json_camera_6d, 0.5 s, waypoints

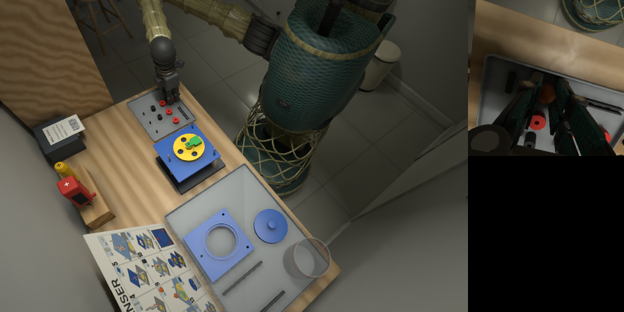R -251 -236 1067, -9 46 88, 61 72 -32, 20. Camera 879, 9 -47 -88
{"arm": {"position": [-0.251, -0.236, 1.067], "rotation": [0.787, -0.512, 0.344, 0.611, 0.725, -0.319], "gripper": 0.020}}

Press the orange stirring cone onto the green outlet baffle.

{"arm": {"position": [-0.232, -0.223, 1.002], "rotation": [0.787, -0.511, 0.345, 0.611, 0.725, -0.318], "gripper": 0.000}}
